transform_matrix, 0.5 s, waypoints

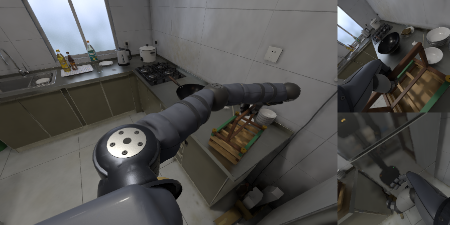R 428 -153 136, 37 77 -52, 82 -54 -21, 40, tips 15 20 124, 24 75 125, 6 74 125, -10 40 66, -22 39 59. L 696 402 262, 1 0 -100, -3 -100 -1, 0, tips 15 -43 123, 18 -55 125, 4 -43 122, -12 -45 119, -29 -49 108. Base. Head 67 40. Camera 87 80 719, 30 70 -64, 92 -40 0
right matrix: 0.443 0.815 0.373 0.428 0.348 -0.540 0.766 -0.153 0.826 -0.210 -0.523 0.136; gripper: 0.040; thumb: 0.015 0.020 0.124; index: 0.024 0.075 0.125; middle: 0.006 0.074 0.125; ring: -0.010 0.040 0.066; little: -0.022 0.039 0.059
left matrix: 1.000 -0.027 0.007 0.696 -0.027 -1.000 0.005 0.402 0.007 -0.005 -1.000 0.262; gripper: 0.000; thumb: 0.015 -0.043 0.123; index: 0.018 -0.055 0.125; middle: 0.004 -0.043 0.122; ring: -0.012 -0.045 0.119; little: -0.029 -0.049 0.108
base: 0.000 0.000 0.000
head: 1.164 0.696

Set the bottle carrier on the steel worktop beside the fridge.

right matrix: 0.442 0.816 0.374 0.426 0.347 -0.540 0.767 -0.154 0.827 -0.209 -0.521 0.136; thumb: 0.015 0.019 0.124; middle: 0.006 0.075 0.125; little: -0.021 0.039 0.059
left matrix: 1.000 -0.028 0.008 0.695 -0.028 -1.000 0.006 0.401 0.008 -0.006 -1.000 0.256; thumb: 0.010 -0.071 0.109; index: 0.020 -0.038 0.118; middle: 0.005 -0.036 0.117; ring: -0.011 -0.043 0.119; little: -0.029 -0.046 0.108
